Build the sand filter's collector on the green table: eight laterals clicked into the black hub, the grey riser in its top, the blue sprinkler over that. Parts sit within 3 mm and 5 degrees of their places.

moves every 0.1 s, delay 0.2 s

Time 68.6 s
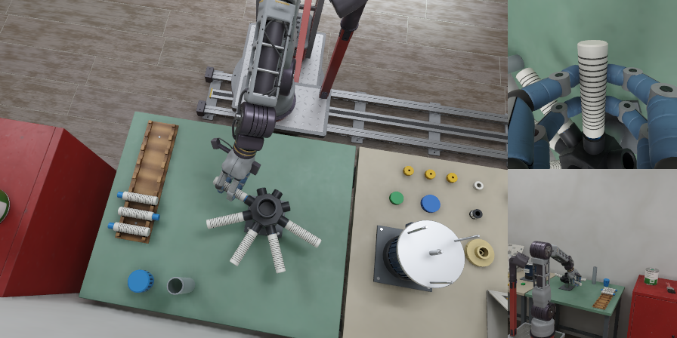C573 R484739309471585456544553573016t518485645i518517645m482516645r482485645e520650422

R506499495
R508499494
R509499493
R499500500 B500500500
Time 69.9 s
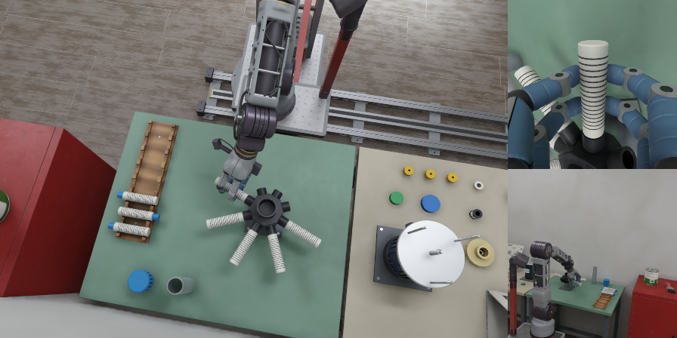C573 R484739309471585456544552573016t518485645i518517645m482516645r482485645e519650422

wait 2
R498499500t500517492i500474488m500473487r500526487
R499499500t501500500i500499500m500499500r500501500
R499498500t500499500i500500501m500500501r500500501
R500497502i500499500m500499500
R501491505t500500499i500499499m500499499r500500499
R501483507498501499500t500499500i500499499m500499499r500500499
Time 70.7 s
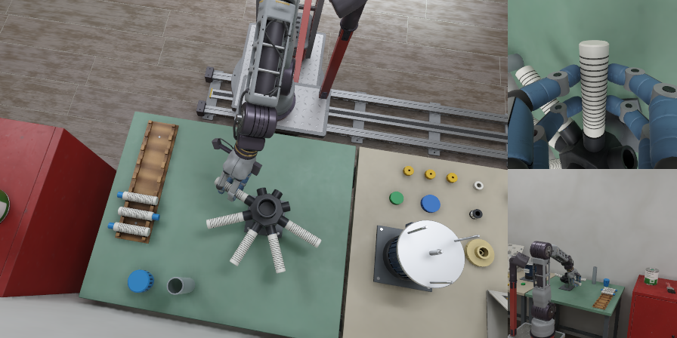C573 R484739309471585456544552573021t519483645i518520646m482519647r482483646e519650422

R494468504491509494500t500497500i500501499m500501499r500498499
R483456497482519488500t500498500i500501499m500500499
R470454487476527483500i500501500m500500499
R461458480473531482500t500498501i500501501m500502500r500497501
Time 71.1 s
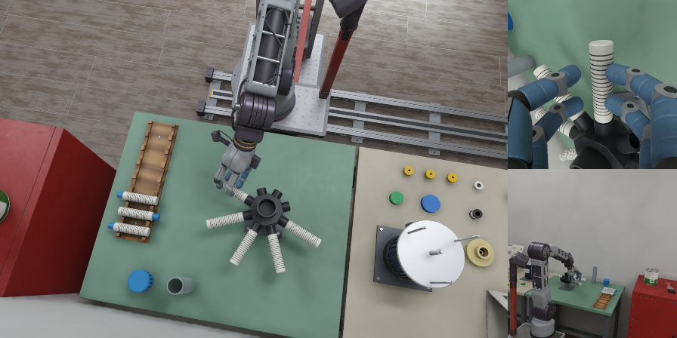C573 R483730310472583452552555565024t518481645i518521646m482521646r482482645e521651427

R457469479473534481500t500497501i500502501m500503501r500497501
R457478484474535480500t500496501r500497501
R459488489477535479500
R461494493479534478500m500501500r500498500
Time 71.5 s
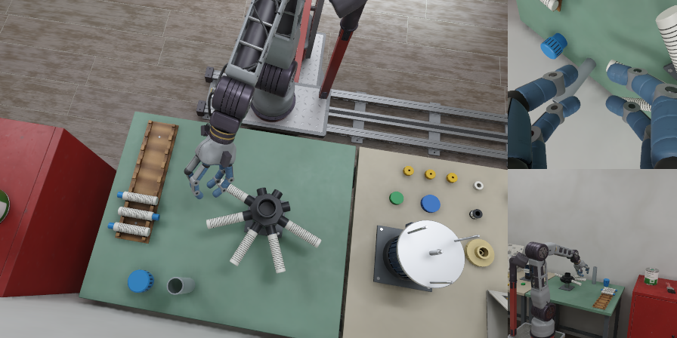C573 R468714303468571437584552515028t519478646i518523646m482522646r482478646e524651428

R461501496481534477500
R459505499482535474500
R458511503483536471500
R457515505484537468500
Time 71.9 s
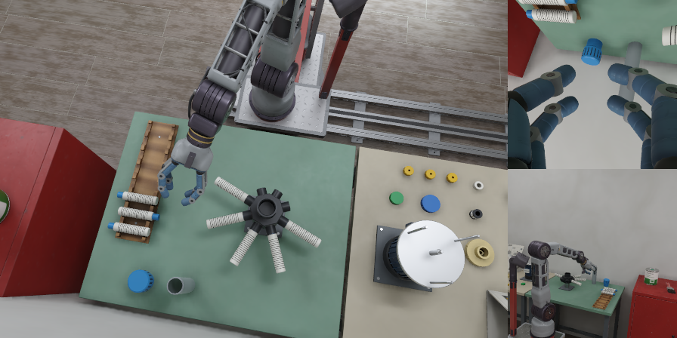C573 R451712300458564436590520461030t519477646i518523646m482524647r482476646e523650422

R458523509488537466500
R458529512492535463500
R458537517497533461500
R459542519501531460500
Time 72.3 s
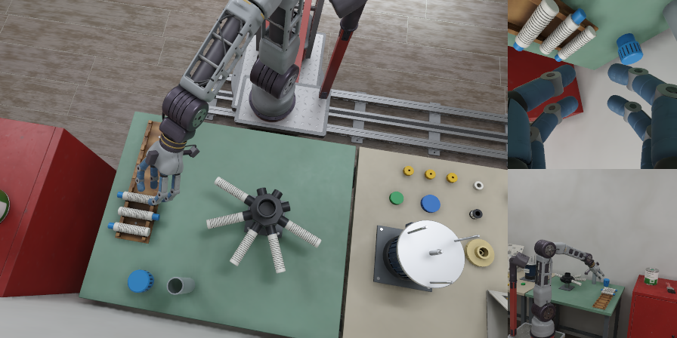C573 R434720303459572444558473423030t519477646i518523646m482524647r482476646e517649412

R465540517505527462500
R473534513506523465500
R484523506505516476500
R493515501503510487500
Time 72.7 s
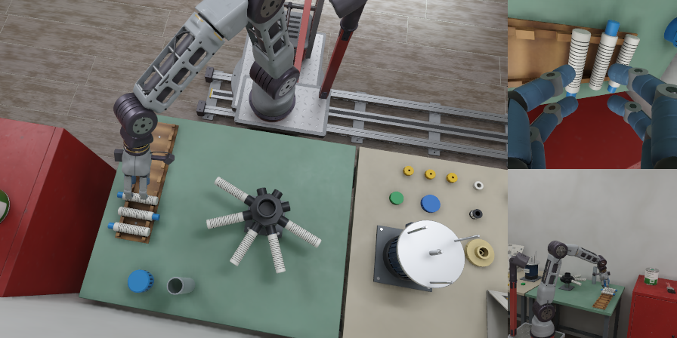C573 R420736310483589458503458409030t519477646i518523646m482524647r482476646e501651397

R499506498
R500503499501501499500
hold
hold
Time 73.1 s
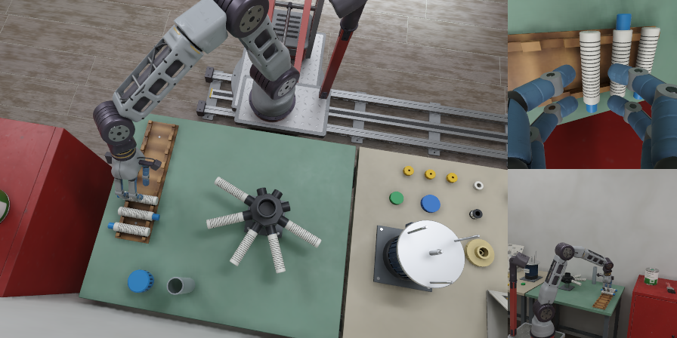C573 R417741311494593463484463409030t519477646i518523646m482524647r482476646e491655391

hold
R501510499499501500500
R501519497
R500526494
R499524492
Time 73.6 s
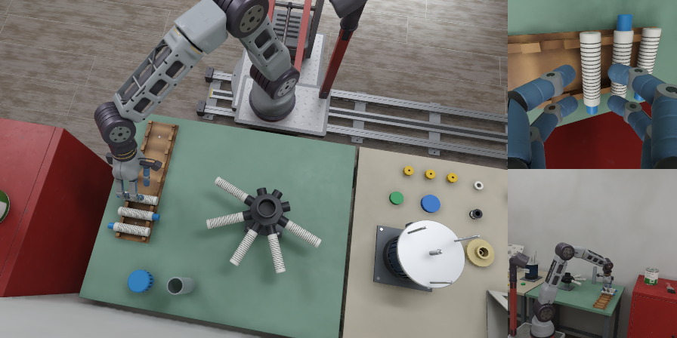C573 R418743310494593463484462409030t519477646i518523646m482524647r482476646e491655391

R499521492
R499515494
hold
R500502499
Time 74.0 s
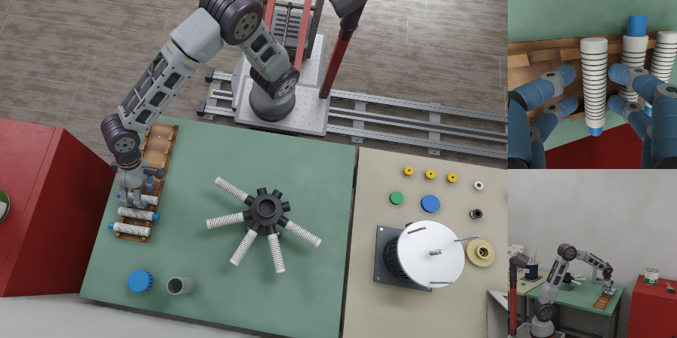C573 R417752308494593463484463409030t519477646i518523646m482524647r482476646e488656387

Rt500499501
hold
Rt500498501
Rt500502500i500497500m500497500r500503500
Rt500504500i500496500m500495500r500504500
Rt500504500i500496500r500504500
Rt500504500i500501500m500499500r500504500
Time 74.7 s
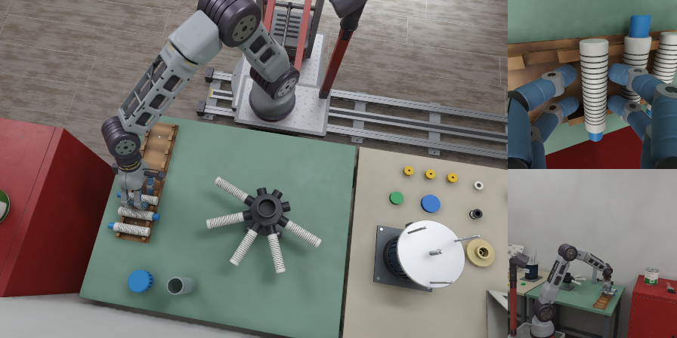C573 R417754307494593463484463409028t518478646i518522646m482522647r482477646e487657386

Rt500504500i500501500m500501500r500504500
Rr500504500
Rt500513494i500478492m500477491r500519492
Rt500526485i500458477m500458476r500537477
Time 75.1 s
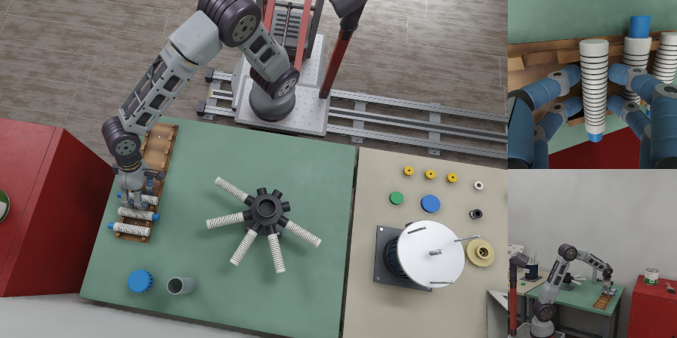C573 R417754307494593463484462409023t518483646i518522647m482522647r482482646e487657386

Rt500534478i500450465m500449464r500546466
R500500500t500532479i500452467m500452466r500544468
R500495501t500532480m500452467r500543469
R501485503
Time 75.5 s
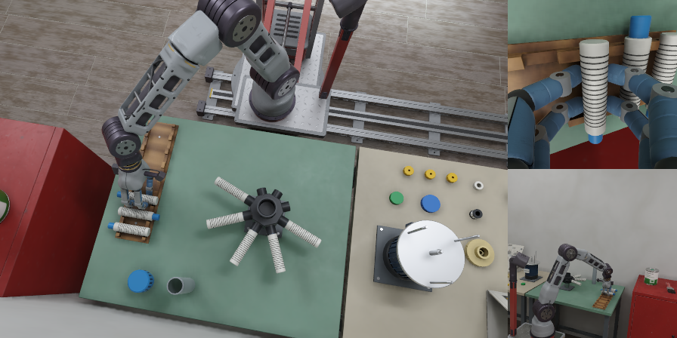C573 R417754307494593463484462409017t518486645i518519646m482519646r482486645e487657386

R509471502500495508500i500451466m500451466r500544469
R525458499500487520500
R542453495501477531500
R554454493503471536500
